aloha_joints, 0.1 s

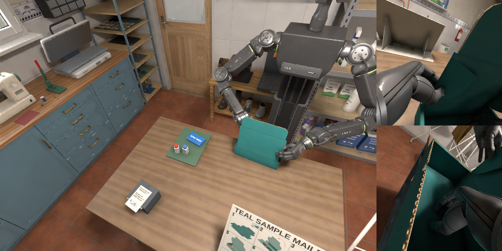R joints 43 42 -81 93 68 -34 -25, 436 -93 865, 1 -1 -100, 34 94 0, 22, tips 11 22 104, 18 56 105, 3 57 105, -10 57 102, -23 59 92. L joints 22 40 -52 103 20 -19 95, 509 50 995, 14 -87 -47, -99 -16 -1, 0, tips 12 -38 100, 16 -49 104, 4 -51 105, -11 -53 103, -23 -47 92. Torso joints 878. Base. Camera 1219 45 1832, -55 -43 -71, -53 84 -9
[0.380, 0.705, -0.916, 1.804, 0.345, -0.327, 1.661, 0.00, 0.012, -0.038, 0.100, 0.016, -0.049, 0.104, 0.004, -0.051, 0.105, -0.011, -0.053, 0.103, -0.023, -0.047, 0.092, 0.745, 0.735, -1.412, 1.627, 1.187, -0.600, -0.434, 0.28, 0.011, 0.022, 0.104, 0.018, 0.056, 0.105, 0.003, 0.057, 0.105, -0.010, 0.057, 0.102, -0.023, 0.059, 0.092, 0.878, 0.000, 0.000, 0.000]

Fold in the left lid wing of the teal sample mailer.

[0.443, 0.709, -0.981, 1.771, 0.402, -0.290, 1.643, 0.00, 0.012, -0.038, 0.100, 0.016, -0.048, 0.104, 0.004, -0.051, 0.105, -0.011, -0.054, 0.103, -0.023, -0.047, 0.092, 0.737, 0.726, -1.417, 1.602, 1.208, -0.587, -0.460, 0.26, 0.016, 0.026, 0.103, 0.017, 0.063, 0.106, 0.003, 0.057, 0.106, -0.010, 0.057, 0.102, -0.023, 0.058, 0.092, 0.877, 0.000, 0.000, 0.000]
